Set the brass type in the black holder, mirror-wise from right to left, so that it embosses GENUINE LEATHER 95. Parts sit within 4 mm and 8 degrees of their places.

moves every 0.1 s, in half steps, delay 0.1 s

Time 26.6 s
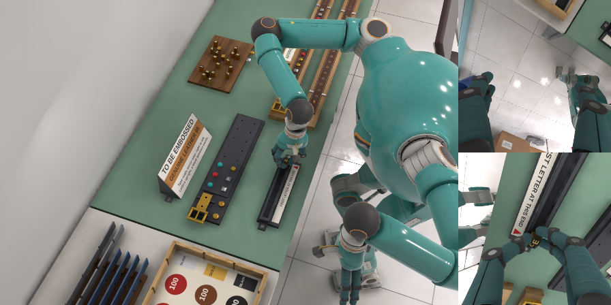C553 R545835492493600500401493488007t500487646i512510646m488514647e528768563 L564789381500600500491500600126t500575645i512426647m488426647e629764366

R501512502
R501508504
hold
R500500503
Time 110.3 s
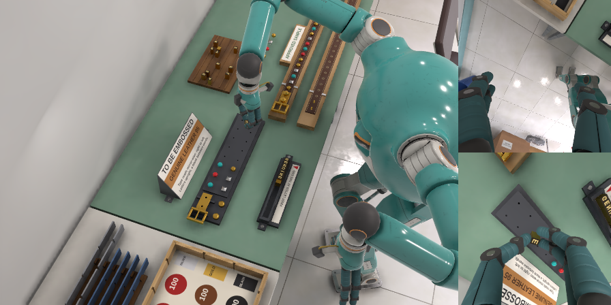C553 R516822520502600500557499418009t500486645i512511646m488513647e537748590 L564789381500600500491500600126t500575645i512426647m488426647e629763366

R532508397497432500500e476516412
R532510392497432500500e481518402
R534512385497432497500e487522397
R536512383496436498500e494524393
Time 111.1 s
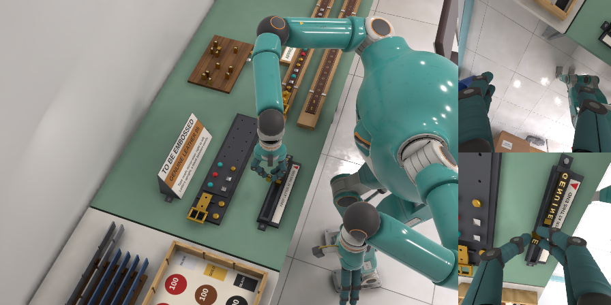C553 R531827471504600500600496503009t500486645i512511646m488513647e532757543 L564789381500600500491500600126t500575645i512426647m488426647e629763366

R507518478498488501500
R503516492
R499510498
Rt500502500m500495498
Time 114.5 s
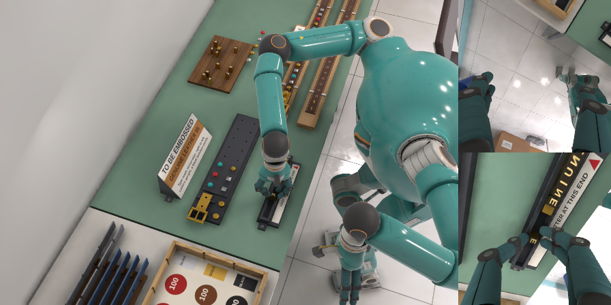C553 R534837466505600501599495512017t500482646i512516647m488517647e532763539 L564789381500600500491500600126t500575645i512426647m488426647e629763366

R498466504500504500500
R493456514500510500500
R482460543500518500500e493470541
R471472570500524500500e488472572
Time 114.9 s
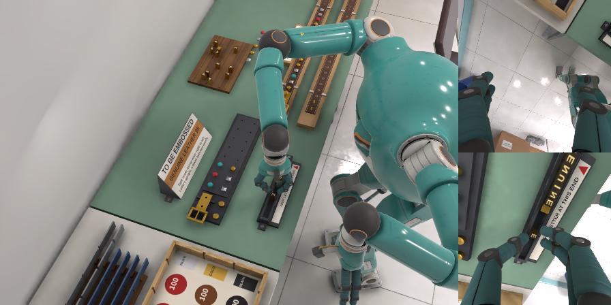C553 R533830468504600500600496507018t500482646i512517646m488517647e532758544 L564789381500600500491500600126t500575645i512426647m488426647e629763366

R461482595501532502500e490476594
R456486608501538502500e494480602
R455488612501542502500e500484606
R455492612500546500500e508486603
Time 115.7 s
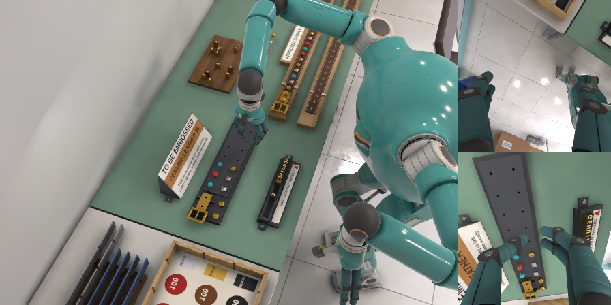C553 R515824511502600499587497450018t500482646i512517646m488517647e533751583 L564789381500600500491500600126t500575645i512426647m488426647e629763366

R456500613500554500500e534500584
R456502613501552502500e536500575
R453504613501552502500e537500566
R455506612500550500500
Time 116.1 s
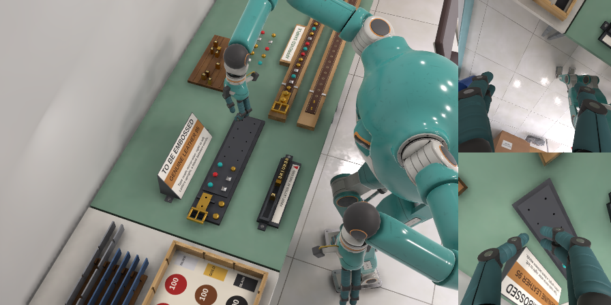C553 R504824539501600498556497417018t500482646i512517646m488517647e543752605 L564789381500600500491500600126t500575645i512426647m488426647e629763366

R455506612498548501500
R455510612500546500500
R456510611500540500500e527510537
R458512606500536500500e521506527
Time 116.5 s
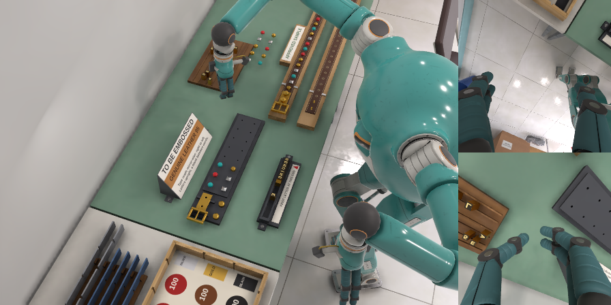C553 R494826563500600497523497403018t500482646i512517646m488517647e550754615 L564789381500600500491500600126t500575645i512426647m488426647e629763366

R464514593500530500500e516510521
R471516570501520502500e508510512
R482518543501514502500
R490518522
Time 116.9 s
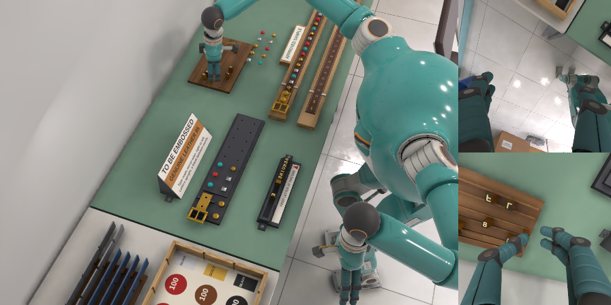C553 R487829581500600496504496400018t500482646i512517646m488517647e552756618 L564789381500600500491500600126t500575645i512426647m488426647e629763366

R497514508500504500500
R500510503
hold
hold
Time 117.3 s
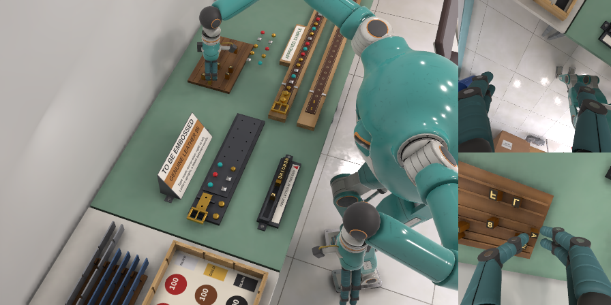C553 R486832584499600496500496400018t500482646i512517646m488517647e552757618 L564789381500600500491500600126t500575645i512426647m488426647e629763366

hold
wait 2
R499506498
R497512500
R497518500
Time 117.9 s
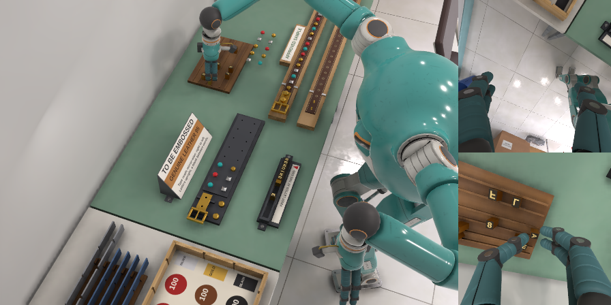C553 R486833583499600496500496400018t500482646i512517646m488517647e551757618 L564789381500600500491500600126t500575645i512426647m488426647e629763366

R500520500
R500518500
R500514500
hold
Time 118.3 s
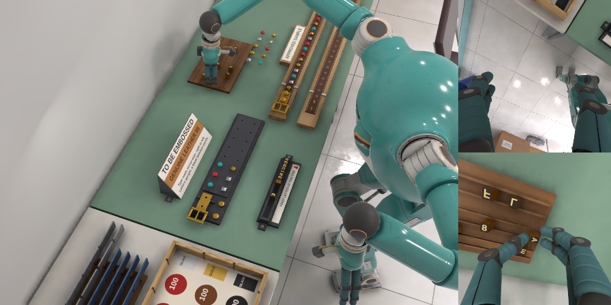C553 R486837583499600496500496400018t500482646i512517646m488517647e551759618 L564789381500600500491500600126t500575645i512426647m488426647e629763366

hold
hold
Rt500505500i500496500m500495500
hold
Ri500496500
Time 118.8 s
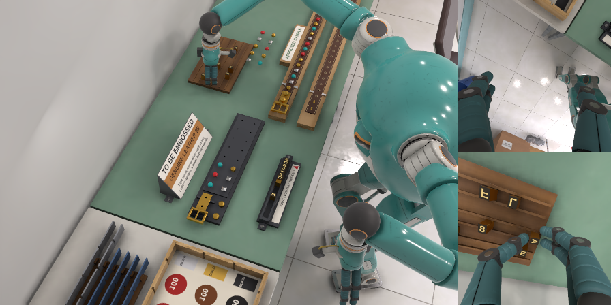C553 R486837583499600496500496400014t500484646i512515646m488515647e551759618 L564789381500600500491500600126t500575645i512426647m488426647e629763366

Rt500503499i500499500m500498499
Rt500503498i500499499m500498498
Rt500505498i500498499m500496498
Rt500504499m500496499
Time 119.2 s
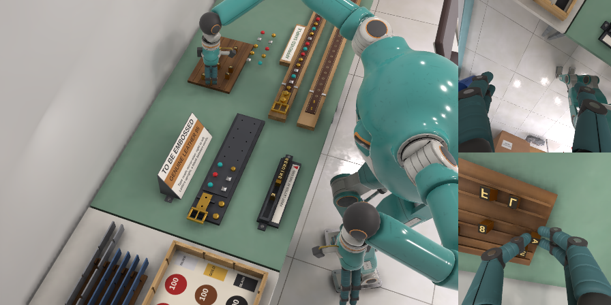C553 R486837583499600496500496400010t500486645i512513646m488514647e551759618 L564789381500600500491500600126t500575645i512426647m488426647e629763366

R501500502
Rm500495499
hold
R501496502
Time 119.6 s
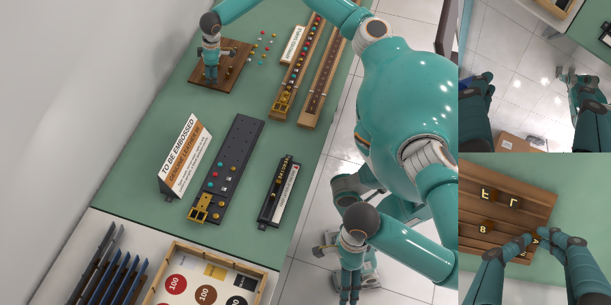C553 R486837584499600496500496400008t500487645i512511645m488514647e551759618 L564789381500600500491500600126t500575645i512426647m488426647e629763366

R501488502
R500472500
R500456500
R507448483501506502500
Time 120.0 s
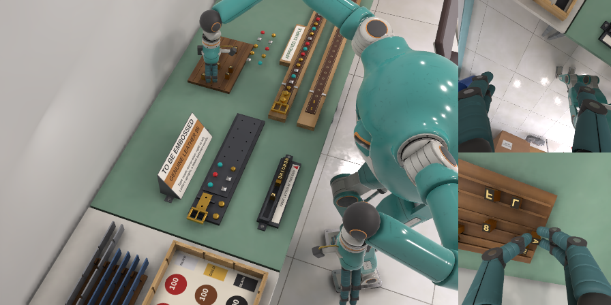C553 R486833584499600496500496400008t500487646i512511645m488514647e552757619 L564789381500600500491500600126t500575645i512426647m488426647e629763366

R517450456500514500500e503474495
R526460424500524500500e493472483
R536476396500530500500e486476475
R544488381500536500500e477480465
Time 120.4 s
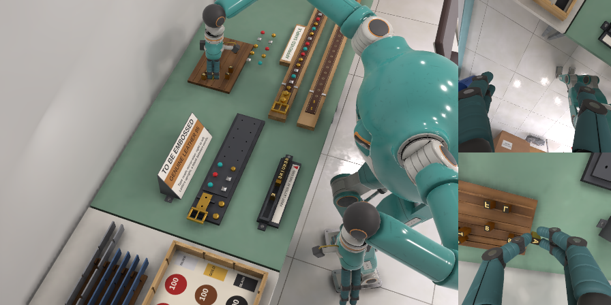C553 R489824575498600497489497401008t500487646i512511645m488514647e552753617 L564789381500600500491500600126t500575645i512426647m488426647e629763366

R546492377502540499500e469480453
R546492374499544498500e464482444
R546494374499546498500e463484437
R548498375499550498500e464480425
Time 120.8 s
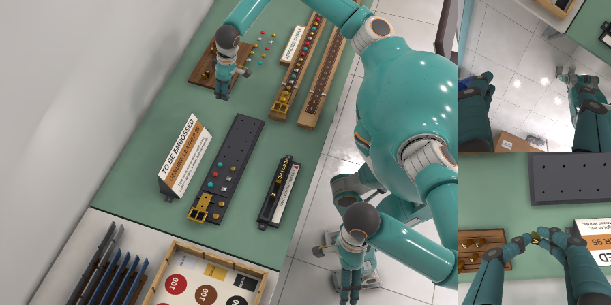C553 R499822548498600498461497408008t500487646i512511645m488514647e545749607 L564789381500600500491500600126t500575645i512426647m488426647e629763366

R546500377500552500500
R546500377500550500500
R546502374498550501500
R545506375498550501500e477486389
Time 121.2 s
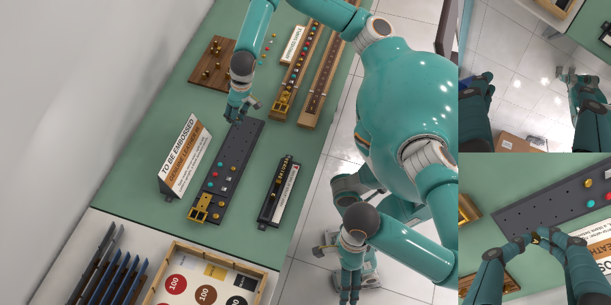C553 R510822521497600500430498428008t500487646i512511645m488514647e537745589 L564789381500600500491500600126t500575645i512426647m488426647e629763366

R546508377498550501500e486486387
R549508377498548501500e493492383
R549510377497546500500e500500382
R545512378497542500500e509506380
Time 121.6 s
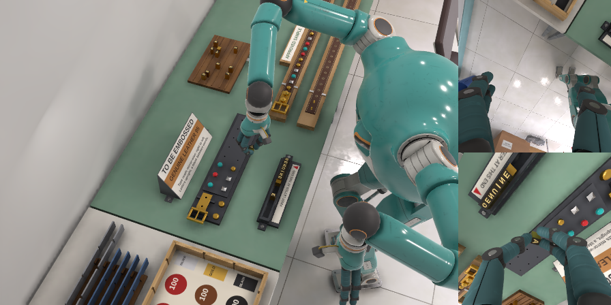C553 R520823494496600501409497459008t500487646i512511645m488514647e534743563 L564789381500600500491500600126t500575645i512426647m488426647e629763366

R546516380498538501500e517512381
R542516391498530501500e522516392
R534516414498522501500e522518416
R522518443500516500500e516520443
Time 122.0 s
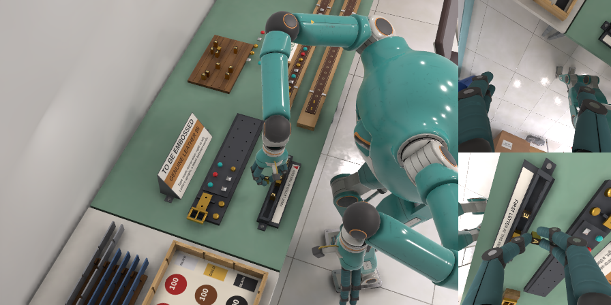C553 R531827466496600502401496488008t500487646i512511645m488514647e539746533 L564789381500600500491500600126t500575645i512426647m488426647e629763366

R512520468500510500500e511514467
R504516486
R502512496
R500506500497500500500
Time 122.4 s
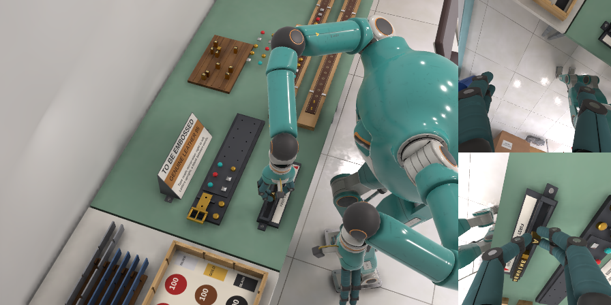C553 R533831459496600503400496494008t500487646i512511645m488514647e540749528 L564789381500600500491500600126t500575645i512426647m488426647e629763366

hold
hold
R500500500
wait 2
R498502504501502504500
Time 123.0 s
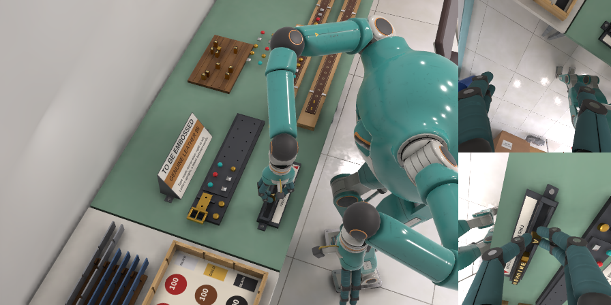C553 R533831459496600502400496494008t500487646i512511645m488514647e540749529 L564789381500600500491500600126t500575645i512426647m488426647e629763366

R497504505501504507500
R498508504
R498512501
R500514500
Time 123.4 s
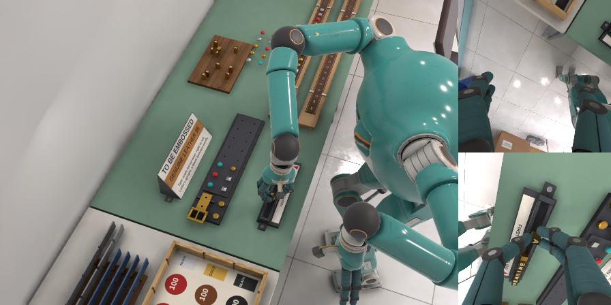C553 R532833460493600502400493496008t500487646i512511645m488514647e540749529 L564789381500600500491500600126t500575645i512426647m488426647e629763366

R500514500501500502500
R500514500
R500512500
R500512500
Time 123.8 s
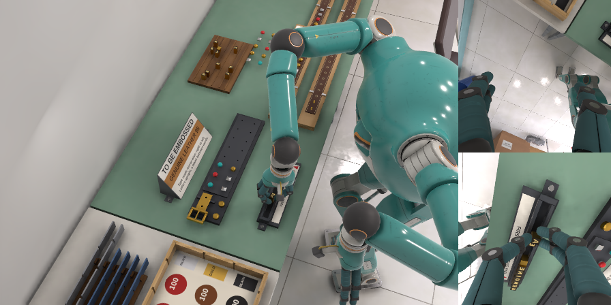C553 R532836460492600503400492496008t500487646i512511645m488514647e540750528 L564789381500600500491500600126t500575645i512426647m488426647e629763366

R500512500
R500508500
hold
hold
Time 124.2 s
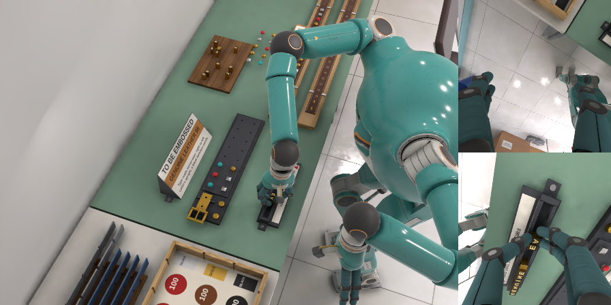C553 R532838460492600503400492496008t500488645i512511645m488514647e539751528 L564789381500600500491500600126t500575645i512426647m488426647e629763366

Rt500501500m500497499
R498502501t500499500m500499500
Rt500498500i500502500m500502500
Rt500497500i500503500m500503500
Rt500496500m500503500
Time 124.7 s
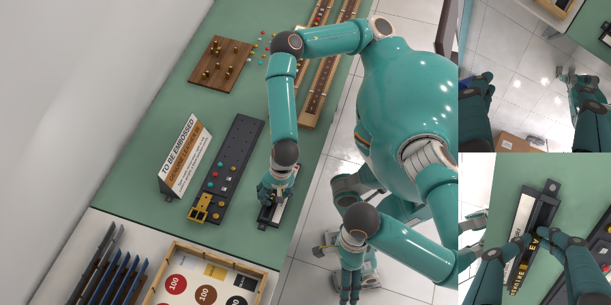C553 R532838460492600503400492496010t500487645i512512645m488515647e539751528 L564789381500600500491500600126t500575645i512426647m488426647e629763366

hold
hold
Rt500498500
Ri500502500
R499498498i500502501m500500499
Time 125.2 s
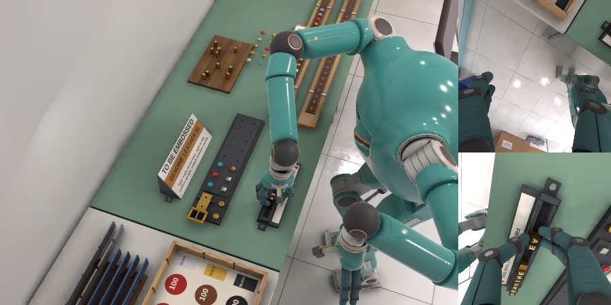C553 R532838461492600503400492496016t500483645i512514646m488517647e539751528 L564789381500600500491500600126t500575645i512426647m488426647e629763366

R497494500i500502501
R498486501
R500474503
R498460507
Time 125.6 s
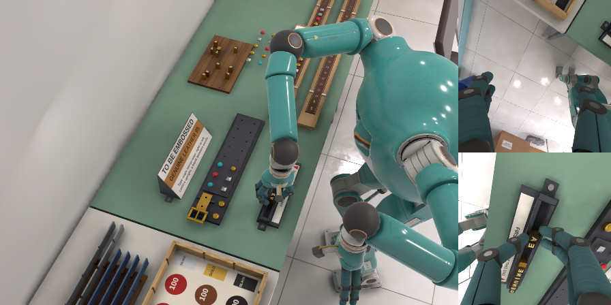C553 R532836461492600503400492496017t500482645i512516646m488517646e539751528 L564789381500600500491500600126t500575645i512426647m488426647e629763366

R493456528e498466531
R483464560e489462560
R477476589499500498500e481470584
R472484610e481474605
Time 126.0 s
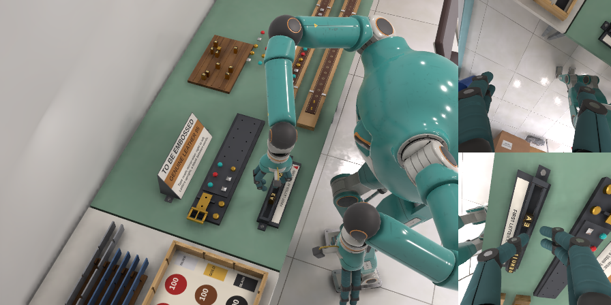C553 R529827473492600502400492496017t500482645i512516646m488517646e537742541 L564789381500600500491500600126t500575645i512426647m488426647e629763366

R468490621e486480614
R467490623502500499500e494484614
R468494624e501490613
R470496623502498499500e510494614
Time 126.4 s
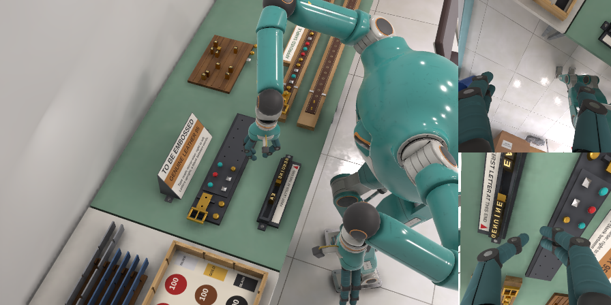C553 R523825496493600502400493496017t500482645i512516646m488517646e535739561 L564789381500600500491500600126t500575645i512426647m488426647e629763366

R470496623500498497500e518498612
R468498624e524504609
R468498624e530508604
R468502621502500499500e536512599
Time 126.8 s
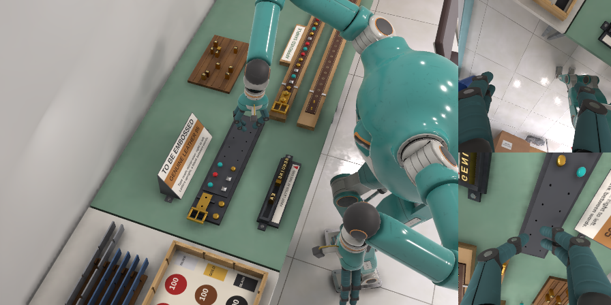C553 R515824526494600501400494495017t500482645i512516646m488517646e541739592 L564789381500600500491500600126t500575645i512426647m488426647e629763366

R470506623e541516592
R468504624502500499500e546516585
R468506624e546520577
R470510623502500499500e547520568
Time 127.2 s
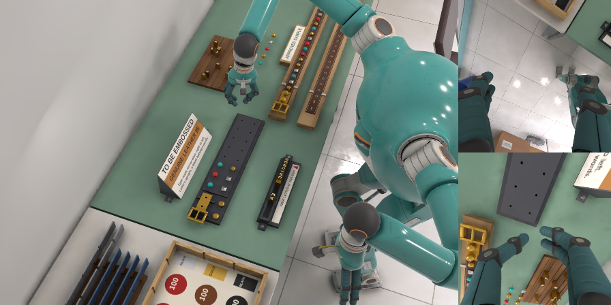C553 R508825553496600501400496495017t500482645i512516646m488517646e551743611 L564789381500600500491500600126t500575645i512426647m488426647e629763366

R471512624e544522559
R470512623502500499500e542520551
R472514610e536520541
R479516588e525512526
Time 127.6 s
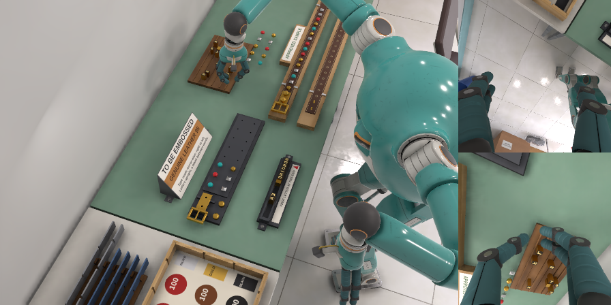C553 R502828579497600501400497495017t500482645i512516646m488517646e560748623 L564789381500600500491500600126t500575645i512426647m488426647e629763366

R486516560500500500500e512510514
R491516532
R496518514
R498512504
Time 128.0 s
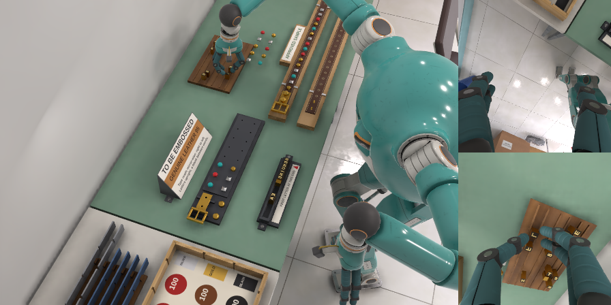C553 R500832588497600501400497495017t500482645i512516646m488517646e562750625 L564789381500600500491500600126t500575645i512426647m488426647e629763366

R498506501
hold
hold
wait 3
R500504497
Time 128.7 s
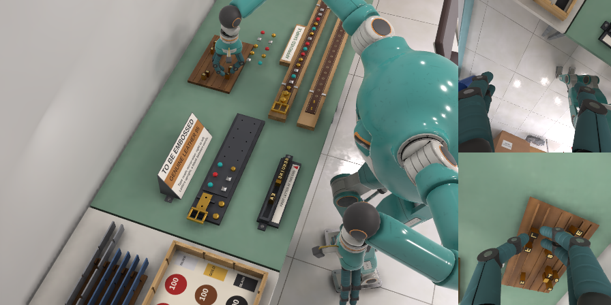C553 R500833589497600501400497495017t500482645i512516646m488517646e562750625 L564789381500600500491500600126t500575645i512426647m488426647e629763366

R502508496502500499500
R502514499
R500520500
R500518500
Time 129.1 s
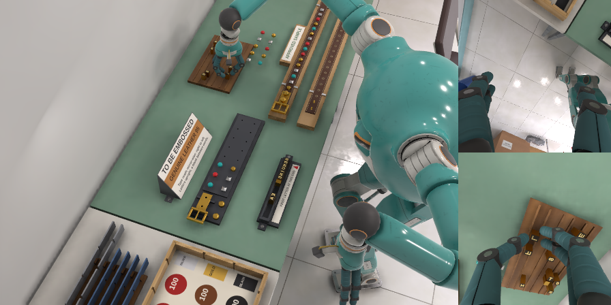C553 R500835588497600502400497495017t500482645i512516646m488517646e561750624 L564789381500600500491500600126t500575645i512426647m488426647e629763366

R500512500
R500506500
hold
hold
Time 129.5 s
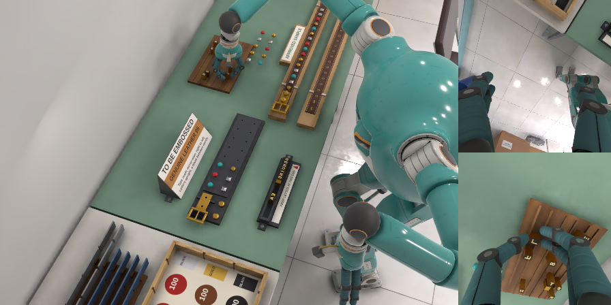C553 R500837588497600502400497495017t500482645i512516646m488517646e560751624 L564789381500600500491500600126t500575645i512426647m488426647e629763366

Rt500504500i500495500m500496500
hold
Rt500504500m500496500
Rt500501500i500499500m500499500
Rt500503499i500498499m500498499
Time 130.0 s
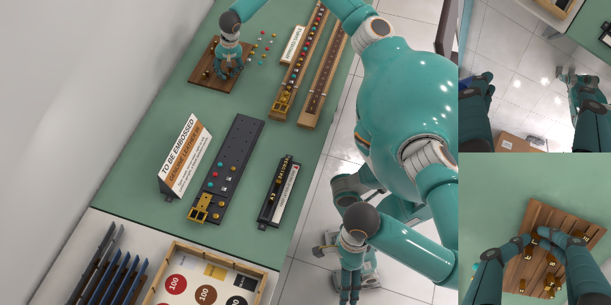C553 R500837588497600502400497495010t500486645i512512646m488514647e560751624 L564789381500600500491500600126t500575645i512426647m488426647e629763366

hold
Rt500503499m500497499
hold
R502500499i500499500
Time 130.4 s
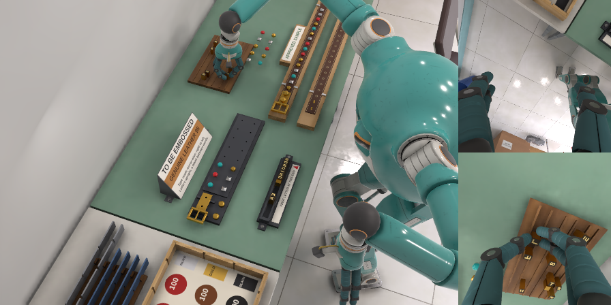C553 R500837588497600502400497495009t500487645i512511646m488514646e560751624 L564789381500600500491500600126t500575645i512426647m488426647e629763366

hold
R503500500
hold
R502496499
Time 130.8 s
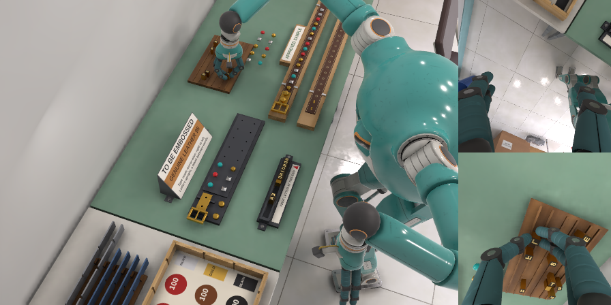C553 R500837588497600502400497495008t500487645i512510646m488514646e560751624 L564789381500600500491500600126t500575645i512426647m488426647e629763366

R502488499
R500472500
R500456500
R504450483500498500500
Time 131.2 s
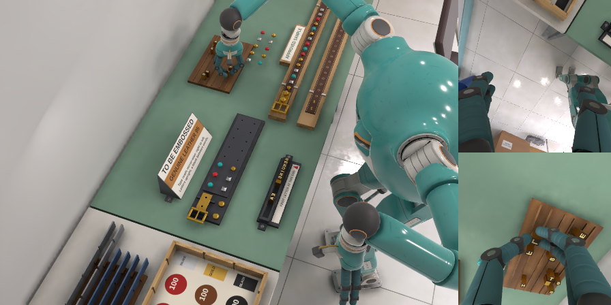C553 R501833588497600502400497495008t500487645i512510646m488514646e561751625 L564789381500600500491500600126t500575645i512426647m488426647e629763366

R514452456
R523460426e488476481
R530476401e475474469
R535488389500498500500e467476460
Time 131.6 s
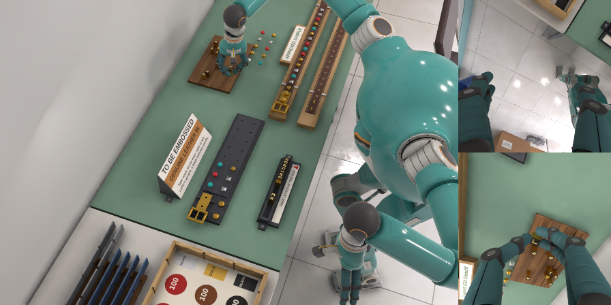C553 R504824576497600502400497494008t500487645i512510646m488514646e561747623 L564789381500600500491500600126t500575645i512426647m488426647e629763366

R536494386
R536494386
R536496386
R536498386498498501500e456480429
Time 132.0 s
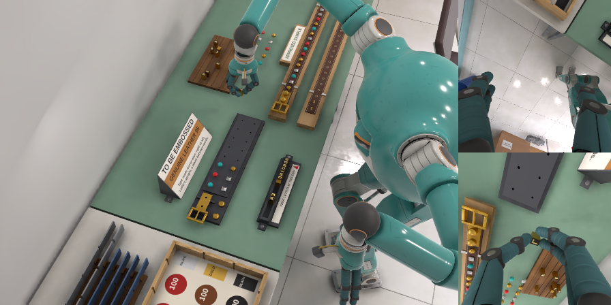C553 R512822552497600502400497493008t500487645i512510646m488514646e553742613 L564789381500600500491500600126t500575645i512426647m488426647e629763366

R536500386e458476419
R536500386499498498500e459484414
R537502388499498498500e462490408
R537506388e466494404
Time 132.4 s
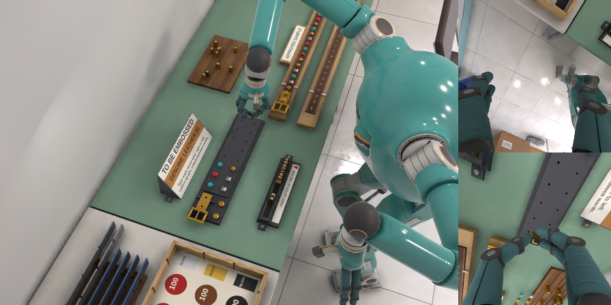C553 R520822527497600502400497492008t500487645i512510646m488514646e543738595 L564789381500600500491500600126t500575645i512426647m488426647e629763366

R536506386498498501500e474492398
R537508388e480498398
R537510388497498500500e485504396
R537512388499498498500e491510393
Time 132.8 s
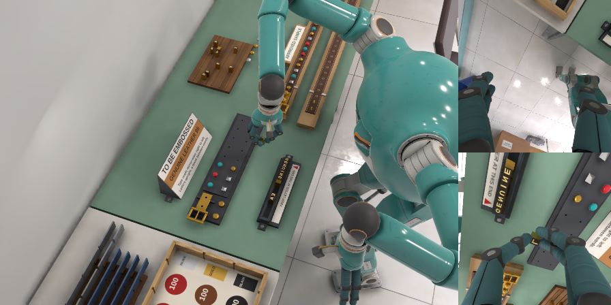C553 R529824499496600502401496490008t500487645i512510646m488514646e536737567 L564789381500600500491500600126t500575645i512426647m488426647e629763366

R535512389e498514392
R533516399e505516403
R528516417498498501500e508516421
R519516443e506516444
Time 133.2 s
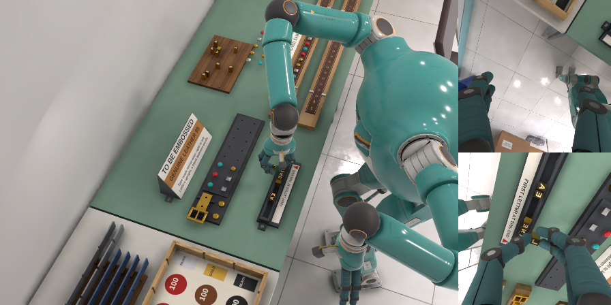C553 R536827479496600502401497490008t500487645i512510646m488514646e536740549 L564789381500600500491500600126t500575645i512426647m488426647e629763366

R510518469e502514472
R504518486e499510490
R502512496e499506496
R500506500e500500500
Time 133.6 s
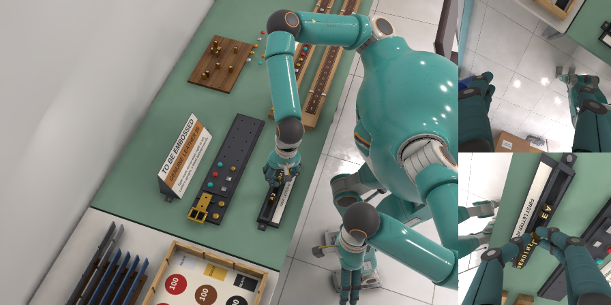C553 R538831472496600502401496489008t500487645i512510646m488514646e537743540 L564789381500600500491500600126t500575645i512426647m488426647e629763366

hold
hold
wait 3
R497508500500502500500
R494516500501504502500
